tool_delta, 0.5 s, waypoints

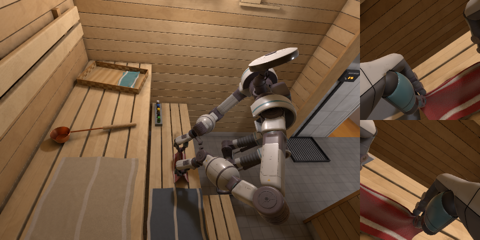R 120 1126 836, -3 100 0, -100 -3 -4, 0, tips 22 40 153, 31 60 154, 6 59 154. L 129 1124 641, -2 100 0, 100 2 4, 0, tips 21 -42 152, 28 -61 154, 6 -60 154. Base. Camera 1230, 8 69 72, 99 -11 0

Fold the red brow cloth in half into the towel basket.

R474516428495500501500t502517495i498489495m500496498 L529484428504500501500t502485495i500512495m500505497 B500500500
